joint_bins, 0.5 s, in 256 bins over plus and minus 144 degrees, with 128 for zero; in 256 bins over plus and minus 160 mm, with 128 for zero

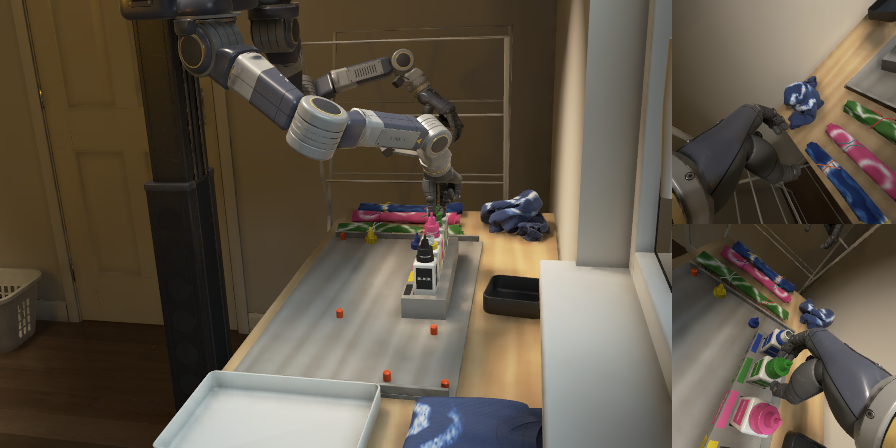R joints 24 63 -96 70 92 -48 -47, 493 10 148, 0 -1 -100, 12 99 -1, 37, tips 15 21 124, 24 73 125, 6 73 126, -10 40 66, -21 39 59. L joints 87 51 -69 84 67 -70 -32, 463 459 227, 0 0 -100, -97 26 0, 60, tips 15 -9 124, 24 -84 125, 7 -84 125, -10 -40 66, -22 -39 60. Torso joints 734. Base. Camera 652 -1601 674, -22 92 -32, 97 22 -5

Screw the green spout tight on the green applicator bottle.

108 132 135 98 142 98 75 98 128 128 128 128 128 128 128 128 128 128 128 128 128 128 128 128 128 128 128 128 128 128 159 128 128 128 128 128 128 128 128 128 128 128 128 128 128 128 129 128 128 128
